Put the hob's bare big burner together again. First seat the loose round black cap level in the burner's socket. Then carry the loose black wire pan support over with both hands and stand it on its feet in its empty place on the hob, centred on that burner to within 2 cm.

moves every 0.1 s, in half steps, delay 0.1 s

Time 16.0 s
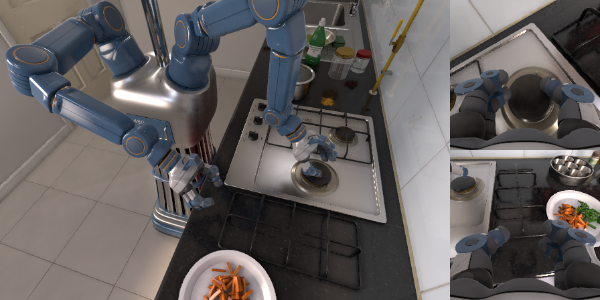C549 R487639335575557466458501409043t500466616i515532617m485532617e382577383 L572651364566563459436518425044t500534616i515468617m485467617e526541387

R528518490501502504500 L501494405494488505500
R533522490502502506500 L501496392491488505500
R538526489502502506500 L501498392491488505500e460522458
R541526489501502504500 L502498394491486505500
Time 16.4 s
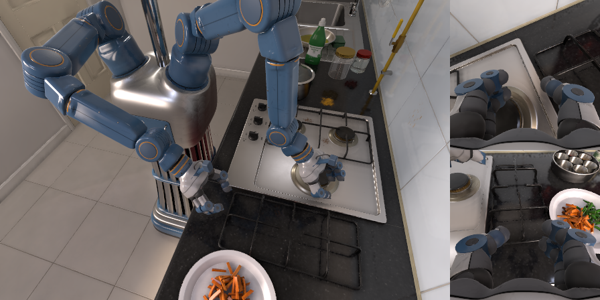C549 R493643333573560466457501410043t500466616i515532617m485532617e390578382 L573651346567563461442512420044t500534616i515468617m485467617e520542382

R538524489501504504500 L501498392491486505500
R533520490502502506500 L501498395492488506500
R528518492502502506500 L501500402492488506500
R520514493 L501500423493490504500
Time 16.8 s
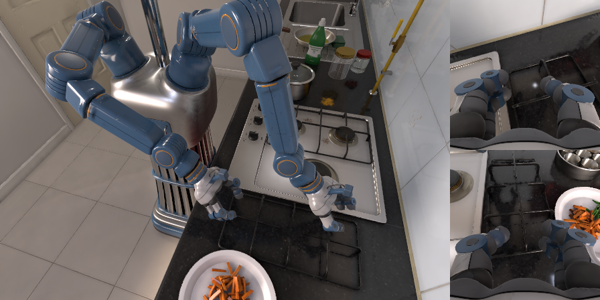C549 R502649330569563466456500410043t500466616i515532617m485532617e402581383 L573650319568564464451503413044t500534616i515468617m485467617e511549372

R515510496 L499500446494494502500
L499500474
L499500493500498500500
L501498502
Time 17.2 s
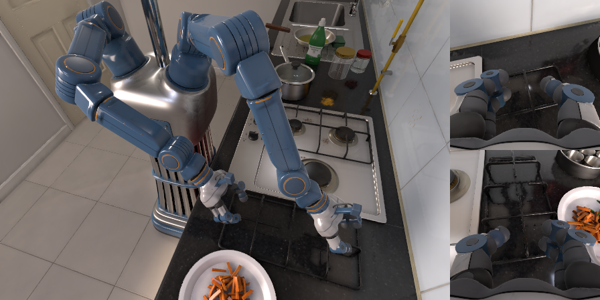C549 R504651329569564466455500411043t500466616i515532617m485532617e406584383 L573651309568564465454500411044t500534616i515468617m485467617e505556367

hold
R503502500 L504502502
R510518497 L510518497
R518534493 L516534491
